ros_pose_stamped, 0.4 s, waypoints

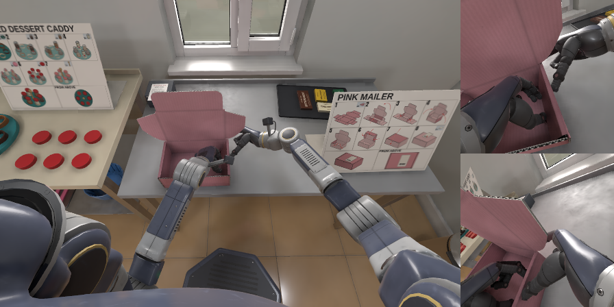R 531 105 828, -43 80 -42, 90 40 -16, 96, tips 11 -18 121, 24 104 125, 6 106 126, -10 41 66, -21 39 59. L 457 122 793, 16 -30 -94, -94 -34 -6, 30, tips 14 -24 125, 23 -68 125, 6 -70 125, -10 -40 66, -22 -39 59. Base. Head 10 57. Camera 100 13 1429, 54 10 -83, 18 -98 0
right_pose: {position: {x: 0.5310, y: 0.1053, z: 0.8280}, orientation: {x: -0.494, y: -0.682, z: -0.235, w: 0.486}}
right_gripper: {position: 0.0960}
right_thumb: {thumb_x: 0.0114, thumb_y: -0.0177, thumb_z: 0.1207}
right_index: {index_x: 0.0235, index_y: 0.1039, index_z: 0.1249}
right_middle: {middle_x: 0.0058, middle_y: 0.1060, middle_z: 0.1257}
right_ring: {ring_x: -0.0100, ring_y: 0.0406, ring_z: 0.0662}
right_little: {little_x: -0.0210, little_y: 0.0390, little_z: 0.0594}
left_pose: {position: {x: 0.4566, y: 0.1221, z: 0.7934}, orientation: {x: 0.803, y: -0.571, z: 0.155, w: 0.074}}
left_gripper: {position: 0.0297}
left_thumb: {thumb_x: 0.0144, thumb_y: -0.0243, thumb_z: 0.1247}
left_index: {index_x: 0.0227, index_y: -0.0682, index_z: 0.1251}
left_middle: {middle_x: 0.0060, middle_y: -0.0698, middle_z: 0.1250}
left_ring: {ring_x: -0.0102, ring_y: -0.0401, ring_z: 0.0660}
left_little: {little_x: -0.0215, little_y: -0.0391, little_z: 0.0593}
base: {forward: 0.0000, left: 0.0000, turn_left: 0.000}
head: {pan: 0.182, tilt: 0.986}

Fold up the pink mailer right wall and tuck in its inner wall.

right_pose: {position: {x: 0.5294, y: 0.1045, z: 0.8252}, orientation: {x: -0.512, y: -0.667, z: -0.255, w: 0.477}}
right_gripper: {position: 0.0857}
right_thumb: {thumb_x: 0.0232, thumb_y: 0.0034, thumb_z: 0.1268}
right_index: {index_x: 0.0236, index_y: 0.1057, index_z: 0.1243}
right_middle: {middle_x: 0.0059, middle_y: 0.1062, middle_z: 0.1257}
right_ring: {ring_x: -0.0101, ring_y: 0.0398, ring_z: 0.0654}
right_little: {little_x: -0.0214, little_y: 0.0382, little_z: 0.0587}
left_pose: {position: {x: 0.4580, y: 0.1115, z: 0.7997}, orientation: {x: 0.787, y: -0.591, z: 0.154, w: 0.084}}
left_gripper: {position: 0.0340}
left_thumb: {thumb_x: 0.0164, thumb_y: -0.0232, thumb_z: 0.1247}
left_index: {index_x: 0.0277, index_y: -0.0749, index_z: 0.1269}
left_middle: {middle_x: 0.0059, middle_y: -0.0703, middle_z: 0.1249}
left_ring: {ring_x: -0.0104, ring_y: -0.0400, ring_z: 0.0655}
left_little: {little_x: -0.0207, little_y: -0.0395, little_z: 0.0590}
base: {forward: 0.0001, left: 0.0000, turn_left: 0.000}
